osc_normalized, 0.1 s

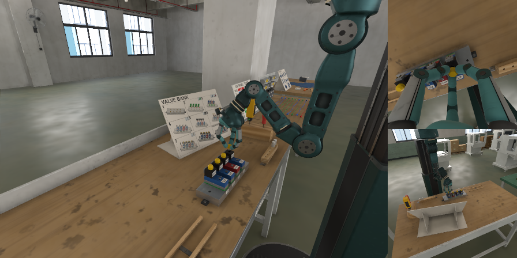R 368 -23 123, 2 -3 -100, -92 -39 0, 15, tips 0 -14 152, 14 8 152, -14 8 152. Base. Camera 259 717 493, 31 -87 -38, -94 -34 1

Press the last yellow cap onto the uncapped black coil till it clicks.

[-0.003, 0.001, -0.007, 0.000, 0.000, 0.000, 1.00, 0.000, 0.000, 0.000, 0.000, 0.000, 0.000, 0.000, 0.000, 0.000, 0.000, 0.000, 0.000]
